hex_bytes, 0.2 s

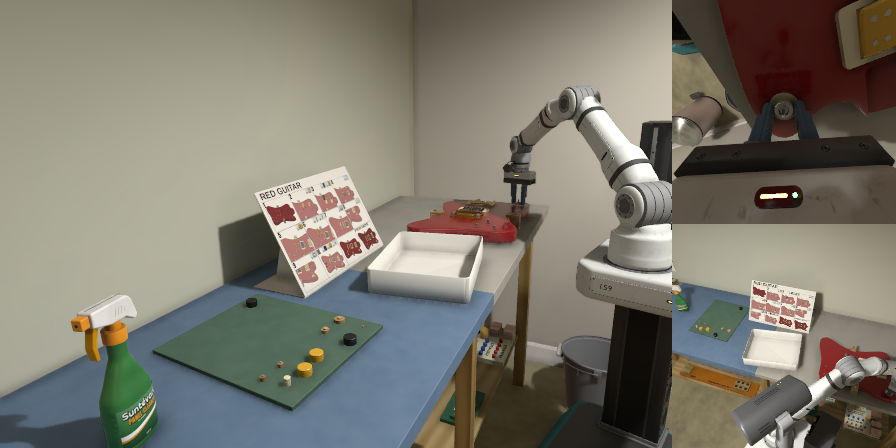R 709 437 1798, 0 100 0, -67 0 74, 27. Base. Camera 501, -1 26 96, 100 5 0

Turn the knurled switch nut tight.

8008008007FD8032A8C0D800800800
